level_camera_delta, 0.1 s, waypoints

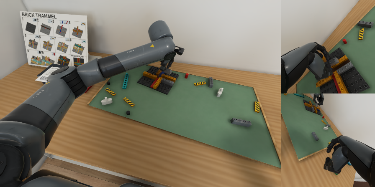R 520 335 133, 0 100 1, -21 -1 98, 7, tips 17 30 108, 25 63 109, 6 44 75, -13 40 66. L 129 378 527, -4 100 -5, -51 -6 -86, 3, tips 17 -31 108, 25 -57 109, 6 -44 65, -13 -42 58. Base. Camera 456, 0 73 68, 100 0 0

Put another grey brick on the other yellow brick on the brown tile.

R499500501499499500499t500500500i500500500m500501500r500501500 L475501521500493500498t501497498i500504498m500500500r500500500 B500500500
